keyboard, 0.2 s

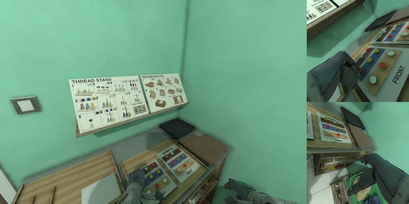R 328 529 255, 4 100 5, 21 -6 98, 96, tips 15 -12 123, 21 106 124, 4 106 125, -13 107 122, -28 104 102. L -59 590 372, 6 94 34, 8 33 -94, 0, tips 21 -44 80, 17 -46 124, 6 -44 74, -10 -40 66, -23 -38 59. Base. Camera 637, 0 34 94, 100 0 0

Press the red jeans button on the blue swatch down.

R> s1 L> f7 s2
